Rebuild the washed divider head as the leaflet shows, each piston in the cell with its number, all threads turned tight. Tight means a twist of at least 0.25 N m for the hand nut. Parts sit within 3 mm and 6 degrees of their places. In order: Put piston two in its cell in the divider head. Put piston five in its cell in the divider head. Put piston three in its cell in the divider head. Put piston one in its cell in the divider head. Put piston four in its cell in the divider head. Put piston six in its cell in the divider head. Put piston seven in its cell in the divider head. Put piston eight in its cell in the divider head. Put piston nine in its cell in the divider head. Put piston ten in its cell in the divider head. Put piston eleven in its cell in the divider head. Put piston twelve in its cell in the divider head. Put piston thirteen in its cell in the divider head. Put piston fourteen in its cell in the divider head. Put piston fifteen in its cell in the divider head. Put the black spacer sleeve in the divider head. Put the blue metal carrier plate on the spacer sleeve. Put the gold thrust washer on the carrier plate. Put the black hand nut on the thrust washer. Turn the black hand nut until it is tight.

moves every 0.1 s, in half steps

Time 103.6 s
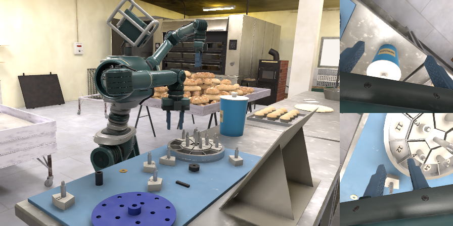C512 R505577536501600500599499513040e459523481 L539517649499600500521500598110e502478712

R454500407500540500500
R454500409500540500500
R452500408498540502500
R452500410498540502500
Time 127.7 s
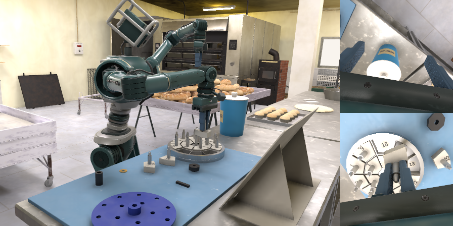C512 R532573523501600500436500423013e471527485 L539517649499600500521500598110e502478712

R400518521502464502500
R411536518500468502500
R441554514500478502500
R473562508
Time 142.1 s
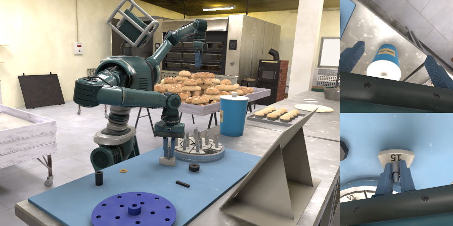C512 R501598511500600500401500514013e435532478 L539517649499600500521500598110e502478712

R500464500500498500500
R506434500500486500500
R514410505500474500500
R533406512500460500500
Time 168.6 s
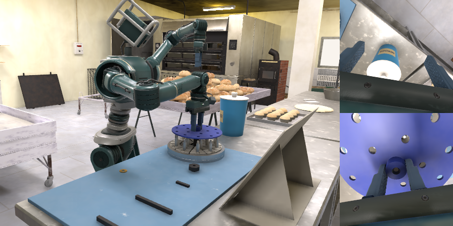C512 R530580545499600500432500427034e481536490 L539517649499600500521500598110e502478712

R500508500
R500508502
R498506502
R498508500
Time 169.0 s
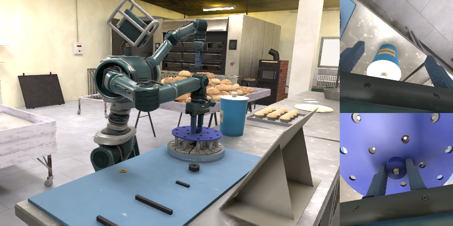C512 R530582545500600500432500427034e481537490 L539517649499600500521500598110e502478712

R500508500
R500508500
R500508500
R500506500
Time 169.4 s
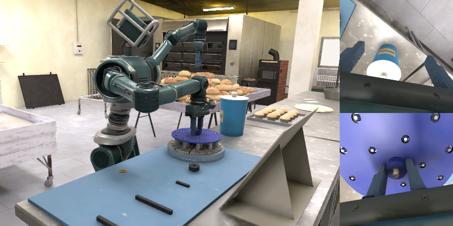C512 R530585545499600500432500427034e481538490 L539517649499600500521500598110e502478712

R500504500
R500502500
hold
hold
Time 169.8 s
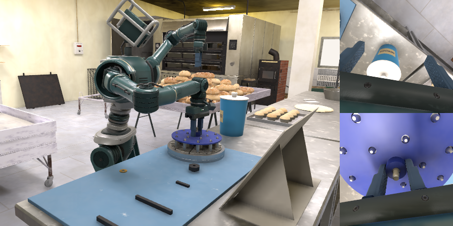C512 R530586544500600500432500427034e480538490 L539517649499600500521500598110e502478712

R500500500500500500512
R500500500500500498500
hold
R498498500
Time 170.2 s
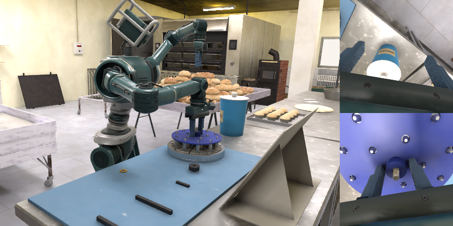C512 R530586544501600500432501427046e480538490 L539517649499600500521500598110e502478712

R498484500
R500464500
R500440500
R496426496500500500504
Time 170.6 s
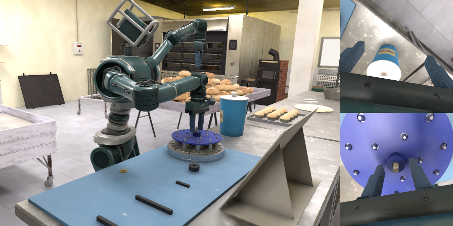C512 R530579544501600500432501427046e481536490 L539517649499600500521500598110e502478712

R479438479
R459464455
R438486436500500502500
R427494425
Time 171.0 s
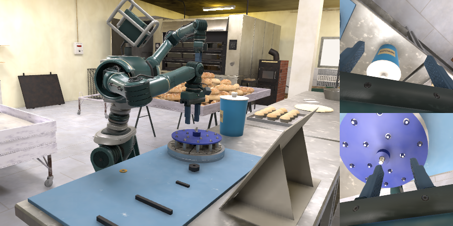C512 R523570537501600500432501427050e471532485 L539517649499600500521500598110e502478712

R421500422
R421500422
R419500424
R419500426
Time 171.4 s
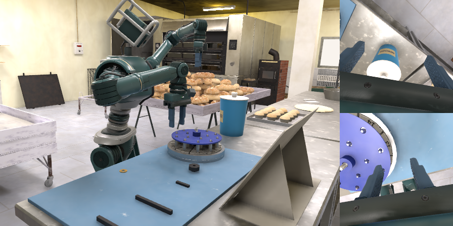C512 R506569521501600501432501427050e446531478 L539517649499600500521500598110e502478712

R417500428498498500500
R415504430
R418524438
R422546444500500502500e385486534
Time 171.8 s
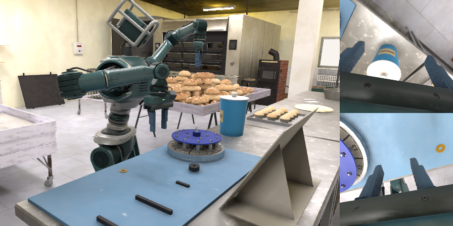C512 R488571507501600500432501426050e418527481 L539517649499600500521500598110e502478712

R429564451
R435574455
R435580457
R435578459
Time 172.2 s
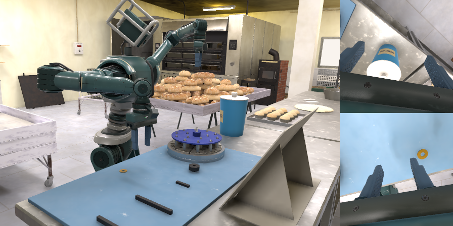C512 R474587497500600500433500426050e400523490 L539517649499600500521500598110e502478712

R437566460e449486537
R439550462e455490535
R454528471
R469512482
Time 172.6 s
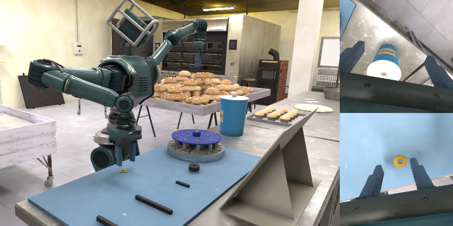C512 R462597490500600500433501426050e391520497 L539517649499600500521500598110e502478712

hold
R496500498
hold
hold
R500502500500500500488
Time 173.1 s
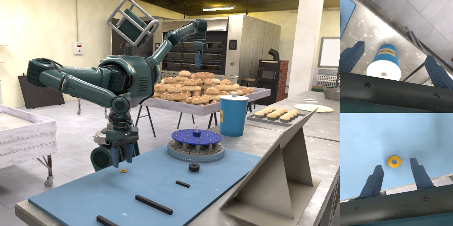C512 R460598489500600500433500426050e389519498 L539517649499600500521500598110e502478712

R500504502
R500506504
R500508504
R500510504
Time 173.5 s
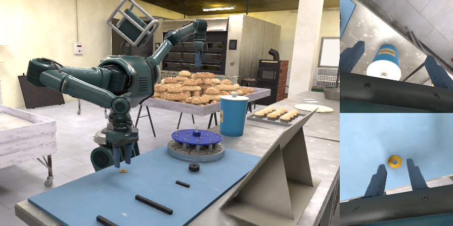C512 R460599489500600500433500426038e390519498 L539517649499600500521500598110e502478712

R502510504
R502512504
R500512502
R500512502
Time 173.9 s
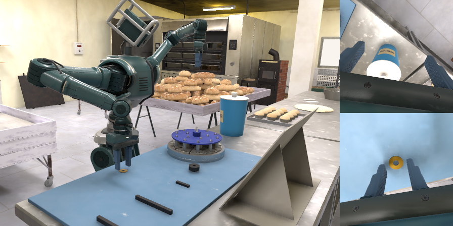C512 R460601490500600500433500426038e390519497 L539517649499600500521500598110e502478712

R500510502
R500512500
R500512500
R500512500
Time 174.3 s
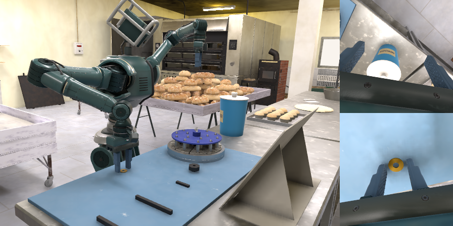C512 R460604490500600500433500426038e391520496 L539517649499600500521500598110e502478712

R500510500
R500510500
R500500500
hold
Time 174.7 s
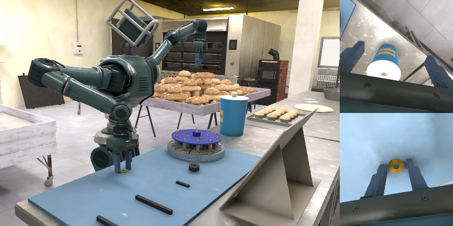C512 R460605490500600500432500426038e392519496 L539517649499600500521500598110e502478712

hold
hold
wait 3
R500502500500500502462
hold
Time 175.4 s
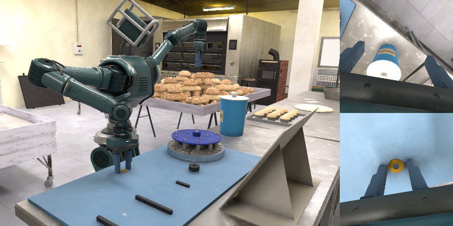C512 R460605490500600500433500426035e392519496 L539517649499600500521500598110e502478712

hold
R498502498
R498498498
R498482500
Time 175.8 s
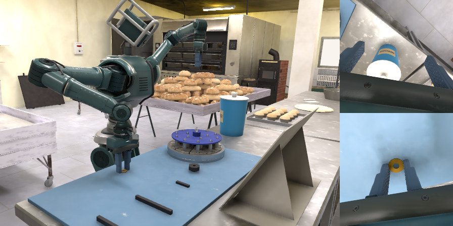C512 R460605490499600500433500426026e392519496 L539517649499600500521500598110e502478712

R502460500
R510430505
R519406509
R535400518e509510491
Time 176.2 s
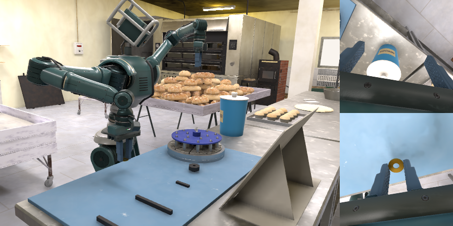C512 R462591491500600500433500426026e390518498 L539517649499600500521500598110e502478712

R550406526e534520470
R570424535
R583440544
R593460553
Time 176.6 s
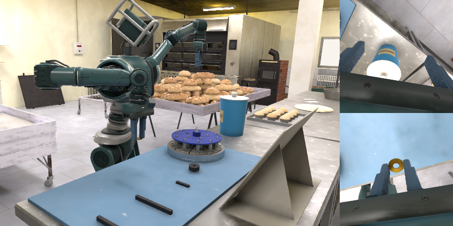C512 R475574498499600500433499426026e401522489 L539517649499600500521500598110e502478712

R596478557
R598492563
R596500565
R591502568
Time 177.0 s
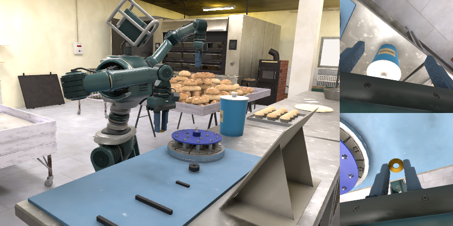C512 R495571510499600500433499426026e429528479 L539517649499600500521500598110e502478712

R589502574
R587500578e634522507
R585500580
R578500584
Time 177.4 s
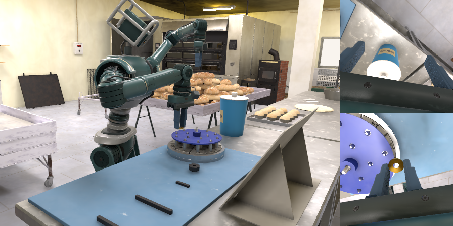C512 R513572525499600499433499426026e457533480 L539517649499600500521500598110e502478712

R574502585
R569506581
R561512570502500498500
R539518545
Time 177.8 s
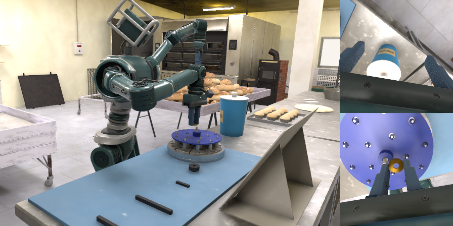C512 R527573540499600499433499426026e479536489 L539517649499600500521500598110e502478712

R517520521
R504514504
R500506500
hold
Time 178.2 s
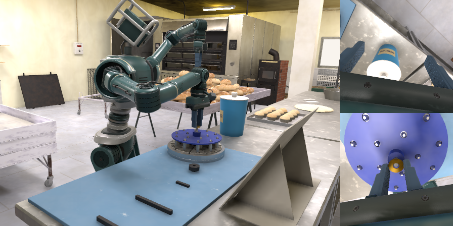C512 R530576544500600500432500426026e482538491 L539517649499600500521500598110e502478712

hold
hold
R498502500
R498504502
R500506502
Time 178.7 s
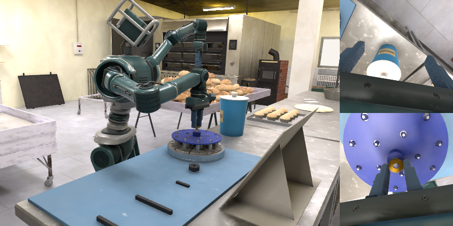C512 R530576545500600500433500426026e482538491 L539517649499600500521500598110e502478712

R500508502
R500510500
R500510500
R500510500
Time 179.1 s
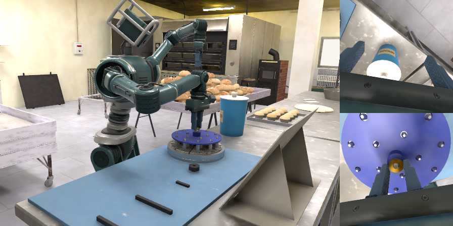C512 R530578545500600500433500426026e481539491 L539517649499600500521500598110e502478712

R500510500
R500510500
R500510500
R500508500
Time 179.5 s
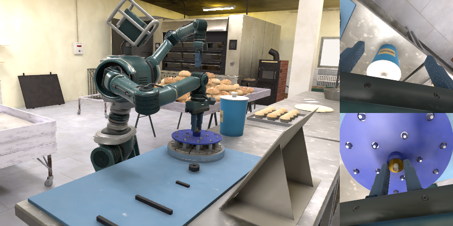C512 R530580545500600500433500426026e481540491 L539517649499600500521500598110e502478712

R500506500
R500504500
hold
hold
R500502500500500498512
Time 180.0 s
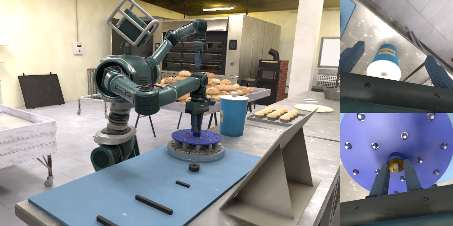C512 R530581545500600500433500426026e481540491 L539517649499600500521500598110e502478712

hold
hold
R500498498
R500480500
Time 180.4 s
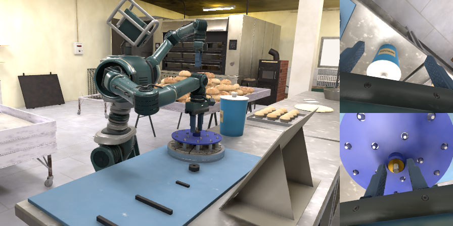C512 R530581545500600500433500426038e481540490 L539517649499600500521500598110e502478712

R500460498
R499450488498496500500
R496452470498488500523e483464485
R494466435500470500500e458468473
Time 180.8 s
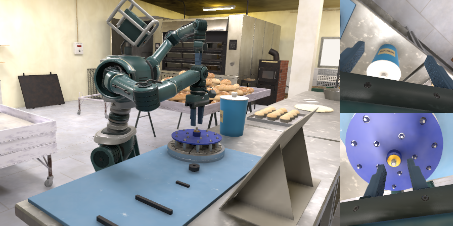C512 R530573543501600499434500425039e480535489 L539517649499600500521500598110e502478712

R491482401500454500500
R490496385500446500500
R488502383500442500500
R490504383498440500500
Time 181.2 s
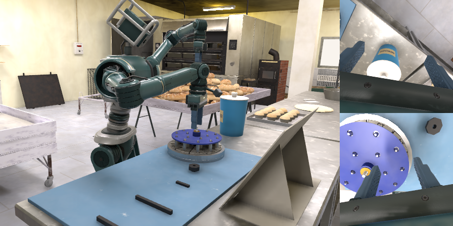C512 R528570523501600500461500408061e465533482 L539517648499600500521500598110e502478712

R490514387498440500500
R491544403498442500500
R493574423500444500500
R496594448500446500500
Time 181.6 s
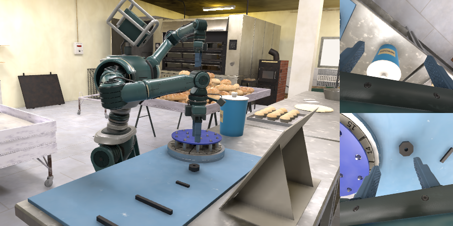C512 R525576502501600500503500400061e454534480 L539517649499600500521500598110e502478712

R498592470498454500500
R499570488498470500500
R500542496
R500518500
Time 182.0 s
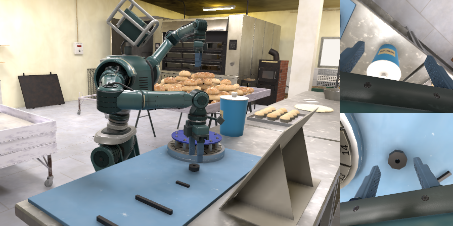C512 R525592496500600500530500405061e452537479 L539517649499600500521500598110e502478712

hold
hold
hold
R500498500500494500497
R498500498500484500495
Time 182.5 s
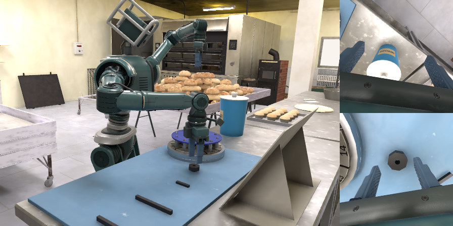C512 R525594496500600500531500405058e452537479 L539517649499600500521500598110e502478712

R496504496500474500500
R496506496500466500500
R498508498500462500500
R498512500500464500496
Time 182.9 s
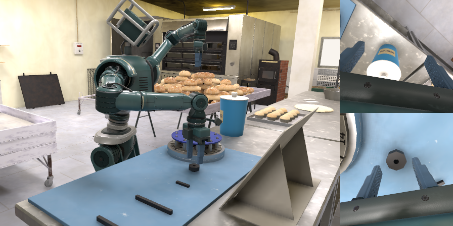C512 R524595495500600500552500415056e451538479 L539517649499600500521500598110e502478712

R498528500500474500500
R498542500500486500500
R500542500
R500530500500498500460
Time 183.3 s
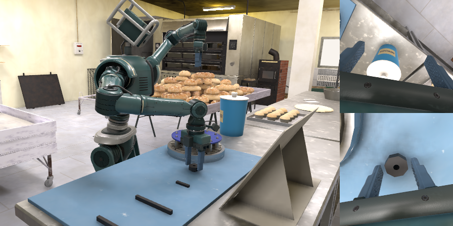C512 R524601495500600500562500422052e451539480 L539517649499600500521500598110e502478712

R500516500500500500460
R500506500500500500460
R500502500500500500490
R500502500500500500490
R500502500500500500490
hold
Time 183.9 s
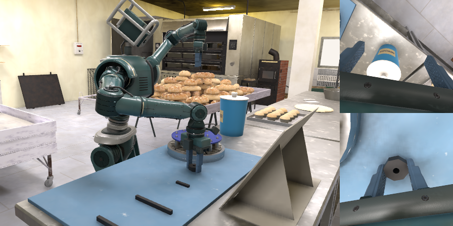C512 R524604495500600500563500422038e452540480 L539517649499600500521500598110e502478712

hold
R500498500
R500484500
R502462500500498500500
R502430506500480500500e498474496
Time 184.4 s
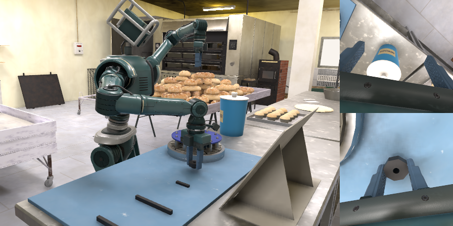C512 R524599495500600500564500423038e451539480 L539517649499600500521500598110e502478712

R503408516500458500500
R504398532500442500500
R505402548500434500500
R507416567500430500500
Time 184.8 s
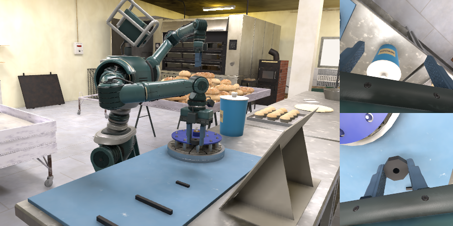C512 R525578503501600500590499456038e454534479 L539517649499600500521500598110e502478712

R510432583500430502500
R513456597500432502500
R515476605500432500500
R515490607500430500500
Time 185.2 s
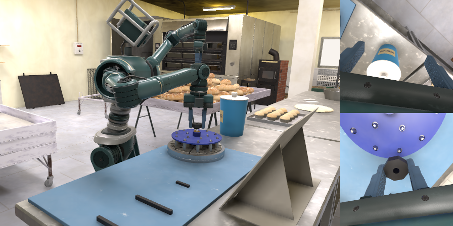C512 R528570523500600499600500505038e466533482 L539517649499600500521500598110e502478712

R513498607502432500500
R513506601502440500500
R512514589500450500500
R506520557500470500500
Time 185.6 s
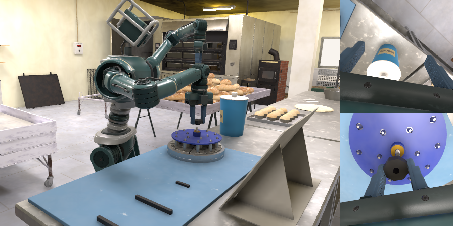C512 R531572543500600499589500545038e480534489 L539517649499600500521500598110e502478712

R502520524
R500512504
R500504500
hold
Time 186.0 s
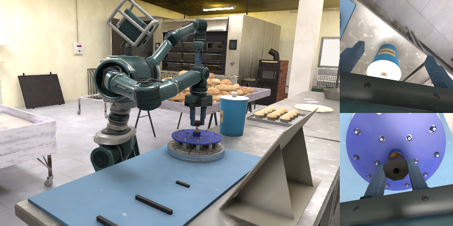C512 R531574544500600500589500546038e482536491 L539517649499600500521500598110e502478712

hold
R500502500
R500504498
R500508500
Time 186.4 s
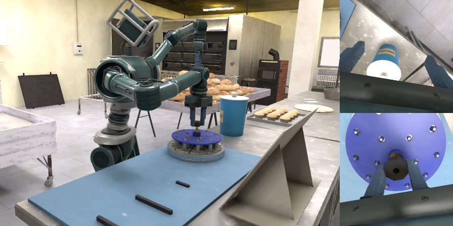C512 R531575544500600500589500546038e482536491 L539517649499600500521500598110e502478712

R500510500
R498510500
R498510500
R500512500
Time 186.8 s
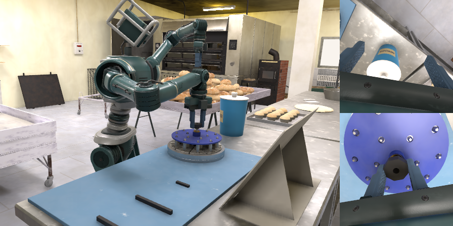C512 R531577544500600500589500546038e481537490 L539517649499600500521500598110e502478712

R502512500
R500510500
R500508500
R500500500
hold
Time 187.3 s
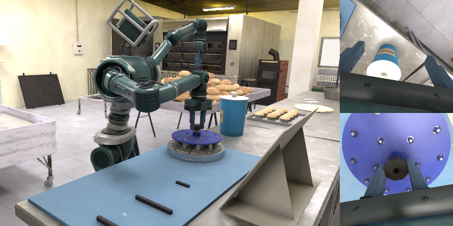C512 R531578544500600500589500546038e481537490 L539517649499600500521500598110e502478712

hold
hold
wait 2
R500500500500522498500
R500500500502548498500
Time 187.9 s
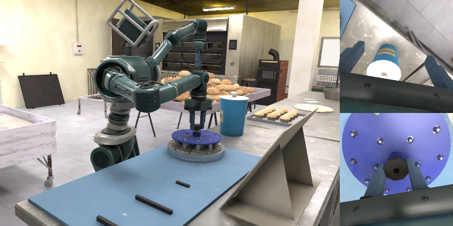C512 R531578544500600500589500545038e481538490 L539517649499600500521500598110e502478712

R500500500502576500500
R502500500500596500500
R502500500502608500500
R502500500502610500500
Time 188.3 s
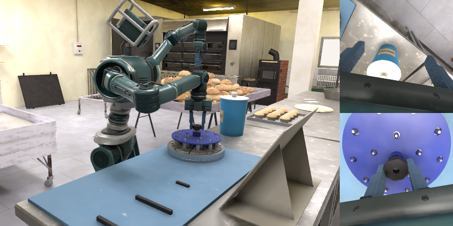C512 R531578544500600500598500479038e481538490 L539517649499600500521500598110e502478712

R502500500500610500500
R502500500500612500500
R502500498502610500500
R504500498502612500500e500496500
